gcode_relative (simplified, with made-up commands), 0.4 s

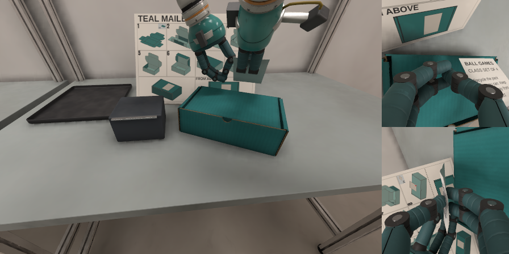R 565 -7 177, 71 -8 -70, -69 8 -71, 0, tips 0 -6 143, 12 6 145, -12 7 145. L 623 54 123, 21 -44 -87, -10 -90 43, 0, tips 0 4 144, 12 -1 145, -12 2 144. Base. Head 16 37. Camera 192 24 257, 77 22 -60, 27 -96 0

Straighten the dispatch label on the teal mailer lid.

T1 G91 G1 X-17.0 Y1.7 Z-32.3 A0.0 B0.0 C0.0 S0.3
T2 G91 G1 X-1.7 Y-1.1 Z0.8 A0.0 B0.0 C0.0 S0.1
